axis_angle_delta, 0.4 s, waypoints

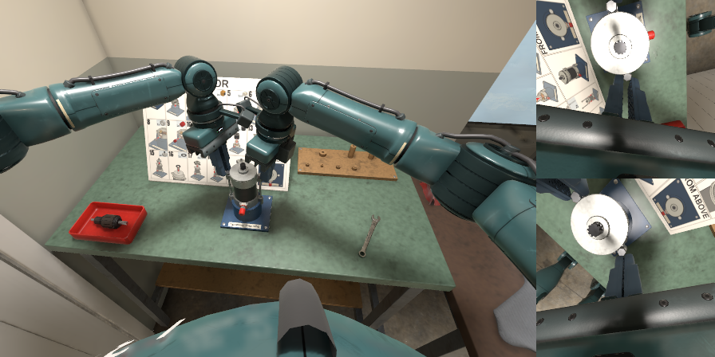R 502 54 1003, 6 12 -99, 90 -44 0, 0. L 514 155 1002, -7 -13 -99, -90 44 1, 9. Base. Head 6 46. Camera 109 8 1398, 69 7 -72, 11 -99 0

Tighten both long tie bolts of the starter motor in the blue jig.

right position: 0.1 0.1 0.0; gripper: 0.5
left position: 0.0 0.1 0.0; gripper: 0.5
base: 0.0 0.0 0.0
head: 0.0 -0.2
